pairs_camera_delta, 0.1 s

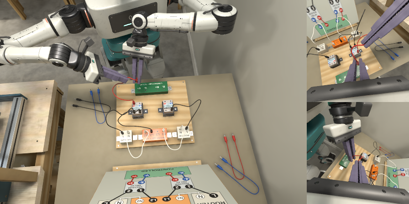R -122 -96 814, 73 23 65, 33 71 -63, 2. L -74 -98 888, -10 83 55, -97 -19 11, 11. Base. Camera 930, -2 -40 -91

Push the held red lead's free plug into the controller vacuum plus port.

R: position x=-4 y=+23 z=+38 rotation rx=-5.4 ry=-2.2 rz=-4.9 grip=-1 | L: position x=-1 y=+10 z=+32 rotation rx=+0.5 ry=+0.2 rz=+0.9 grip=-11 | base forward=+0 left=+0 turn_left=+0.0
